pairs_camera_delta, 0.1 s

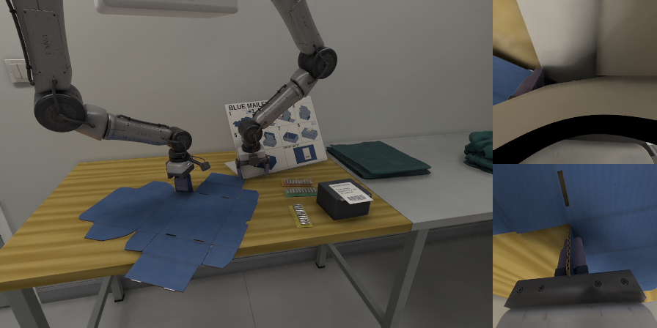R -221 79 958, 2 92 39, -25 38 -89, 2. L 25 31 1062, 7 85 52, 98 -16 12, 94. Base. Camera 480, -1 -92 -40

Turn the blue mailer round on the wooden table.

R: position x=-22 y=+15 z=-7 rotation rx=-2.3 ry=-0.4 rz=+4.6 grip=-2 | L: position x=+20 y=+0 z=+9 rotation rx=+0.0 ry=+0.7 rz=+0.3 | base forward=+0 left=+0 turn_left=+0.0
